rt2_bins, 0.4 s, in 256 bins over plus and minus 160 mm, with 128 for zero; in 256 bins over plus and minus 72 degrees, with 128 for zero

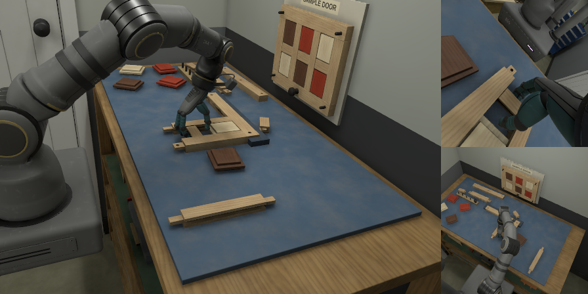R 454 172 34, 28 0 -96, -96 -1 -28, 43, tips 12 11 104, 18 68 105, 3 67 105. Base. Camera 150 -642 482, 36 79 -49, 92 -39 6

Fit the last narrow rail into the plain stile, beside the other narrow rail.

0 150 127 129 128 123 128 118 128 129 128 128 127 128 128 128 128 128 128 128
